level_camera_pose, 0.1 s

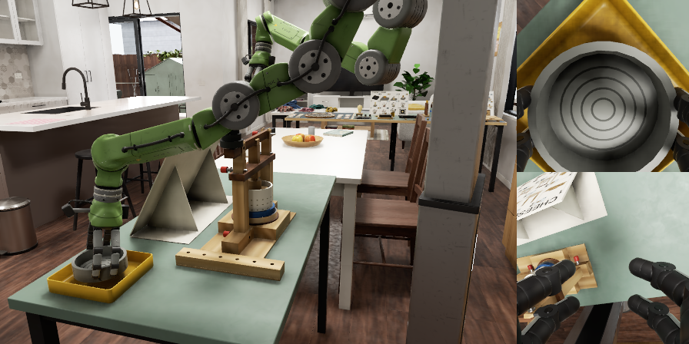R -4 93 1435, -14 97 -21, 54 26 80, 45, tips 18 -30 147, 18 30 147, -18 30 147, -18 -30 146. L -374 429 808, -17 98 -10, -48 0 88, 108, tips 19 62 148, 18 -62 147, -18 -60 147, -18 62 147. Base. Camera 479, 0 26 96, 100 2 0
R499523609486597479554526580045t500500500i500500500m500500500r500500500 L406607452483598490452500588108t500500500i500500500m500500500r500500500 B500500500

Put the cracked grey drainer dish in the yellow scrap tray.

Rt500499500 L406612452482598490452500588093t499472501i501547498m501544498r501453498
